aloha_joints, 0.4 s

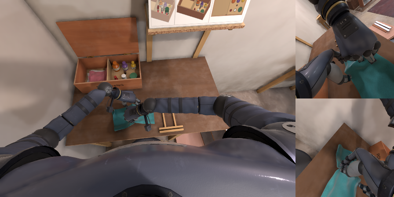R joints 34 22 -89 94 45 -38 -15, 301 70 51, 0 2 -100, 3 100 2, 0, tips 14 36 125, 24 48 125, 7 49 127, -10 43 56, -22 42 51. L joints 20 28 -50 87 67 -60 -60, 396 70 57, -4 -1 -100, 0 100 -1, 46, tips 15 -16 124, 24 -77 125, 6 -78 125, -10 -40 66, -22 -40 59. Torso joints 894. Base. Head -6 66. Camera 109 -6 783, 41 -4 -91, -10 -100 0
[0.348, 0.491, -0.876, 1.516, 1.172, -1.043, -1.044, 0.48, 0.015, -0.016, 0.124, 0.024, -0.077, 0.125, 0.006, -0.078, 0.125, -0.010, -0.040, 0.066, -0.022, -0.040, 0.059, 0.590, 0.379, -1.550, 1.641, 0.785, -0.670, -0.262, 0.00, 0.014, 0.036, 0.125, 0.024, 0.048, 0.125, 0.007, 0.049, 0.127, -0.010, 0.043, 0.056, -0.022, 0.042, 0.051, 0.894, 0.000, 0.000, 0.000, -0.100, 1.149]

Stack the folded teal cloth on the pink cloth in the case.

[0.334, 0.453, -0.889, 1.418, 1.191, -1.011, -1.109, 0.48, 0.015, -0.016, 0.124, 0.024, -0.077, 0.125, 0.006, -0.078, 0.125, -0.010, -0.040, 0.066, -0.021, -0.040, 0.059, 0.589, 0.379, -1.549, 1.641, 0.784, -0.670, -0.261, 0.00, 0.016, 0.051, 0.121, 0.022, 0.044, 0.123, 0.006, 0.041, 0.123, -0.011, 0.043, 0.056, -0.021, 0.042, 0.051, 0.894, 0.000, 0.000, 0.000, -0.100, 1.149]
